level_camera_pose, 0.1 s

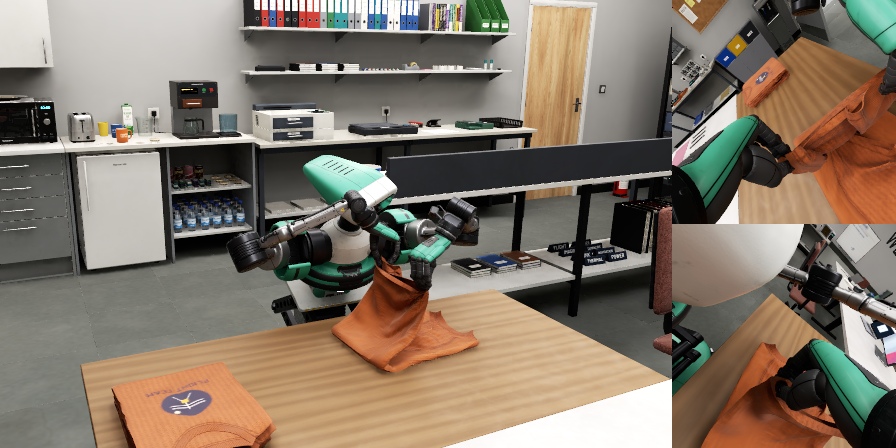R 144 603 1804, -1 100 0, 90 1 43, 0, tips 15 35 124, 22 50 126, 3 51 126, -12 47 122, -28 49 109. L 234 601 1619, 1 100 0, 91 -1 42, 0, tips 15 -36 124, 21 -49 125, 5 -48 126, -13 -47 122, -27 -49 109. Base. Camera 819, 0 26 97, 100 -1 0
R536651701499600500590501543000t500500500i500500500m500500500r500500500l500500500 L558650655501600500591499542000t500500500i500500500m500500500r500500500l500500500 B500500500

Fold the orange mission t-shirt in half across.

R535651701500600500590500543000t505537482i497478489m502489494 Lt504465482i498520490m500511494r500499500 B499520500
